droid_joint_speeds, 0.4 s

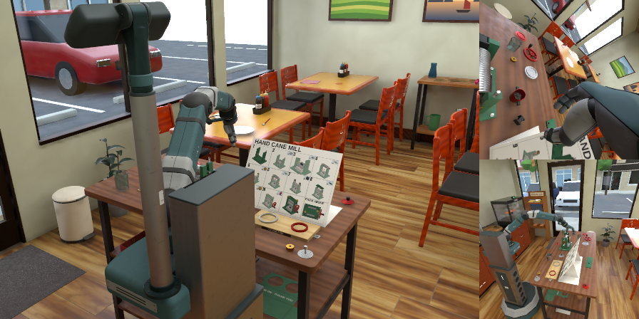R joints 68 44 64 34 -19, 331 -677 270, -17 -13 -98, 60 -80 0, 42, tips 15 18 124, 24 75 126, 6 75 125. Torso joints 691. Base. Camera -712 772 878, 53 -76 -36, -82 -56 -2

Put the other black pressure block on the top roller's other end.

[-0.01, 0.14, -0.04, -0.11, -0.04, 0.56, 0.000, 0.000, 0.000, 0.000, 0.000, 0.000, 0.000, 0.000, 0.000, 0.000, 0.000, 0.000, 0.000]
